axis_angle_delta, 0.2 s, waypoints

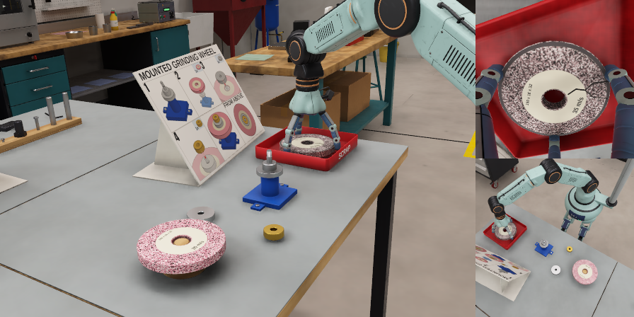R 505 -346 26, 0 0 -100, -62 79 0, 142, tips 0 -81 146, 69 39 147, -68 38 147. Base. Camera 94 827 476, 44 -82 -37, -89 -45 -5

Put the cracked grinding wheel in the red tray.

position: -0.1 0.0 -0.9; rotation: -0.60 -0.79 -0.11 0.2; gripper: 12.9; thumb: 0.0 0.9 0.3; index: -1.2 -0.7 0.4; middle: 1.2 -0.7 0.4
base: 0.0 0.0 0.0
